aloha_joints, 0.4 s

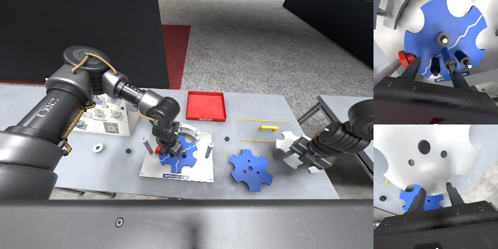R joints 112 81 -126 135 -76 -8 13, 305 -455 113, 0 1 -100, -77 -64 -1, 51. L joints 92 6 -116 121 -66 -11 -13, 368 74 60, 0 0 -100, -57 -82 0, 70. Torso joints 786. Base. Head 0 54. Camera 123 -1 640, 58 0 -81, 0 -100 0
[1.610, 0.102, -2.023, 2.111, -1.161, -0.194, -0.220, 0.63, 1.950, 1.405, -2.206, 2.361, -1.333, -0.135, 0.223, 0.47, 0.786, 0.000, 0.000, 0.000, -0.001, 0.948]

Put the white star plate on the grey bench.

[1.618, 0.104, -2.018, 2.118, -1.163, -0.187, -0.214, 0.63, 1.743, 1.508, -2.290, 2.262, -1.121, -0.330, 0.047, 0.38, 0.783, 0.000, 0.000, 0.000, -0.001, 0.948]
